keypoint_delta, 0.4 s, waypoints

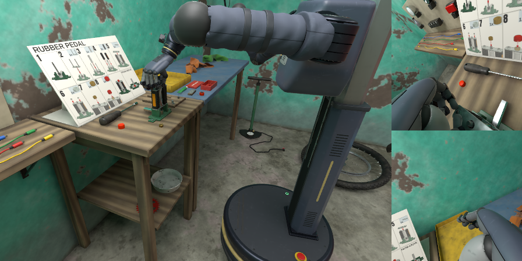R -6 101 1181, -74 57 -36, -48 -7 88, 96, tips 15 -12 123, 21 106 124, 4 106 125, -13 107 122, -28 104 102. L -144 275 810, 0 100 0, 80 0 60, 2, tips 17 -34 106, 18 -59 107, 7 -43 74, -10 -40 65, -21 -39 59. Base. Camera 1190, 1 48 88, 100 -3 0

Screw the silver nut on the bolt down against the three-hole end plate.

R500500500 L498501501498500496505500501t500502500i500507500m500500501r500500501l500500500 B500500500
